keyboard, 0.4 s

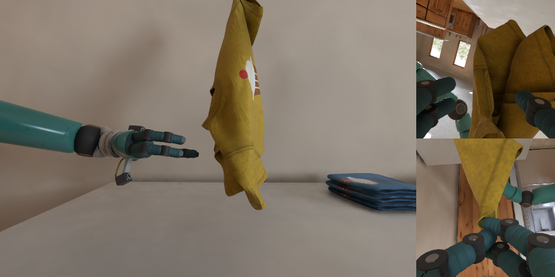R 72 -331 363, -80 60 1, -2 -1 -100, 0, tips 0 2 143, 12 5 147, -12 -5 144. L -47 23 322, 96 7 -27, 24 25 94, 60, tips 0 39 146, 12 -38 147, -12 -38 147. Base. Head 0 0. Camera 990, 0 0 100, 100 0 0

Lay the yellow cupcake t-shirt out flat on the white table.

L> d7 f1 s2 x9 thumb 0 -5 0 index 0 5 0 middle 0 5 0
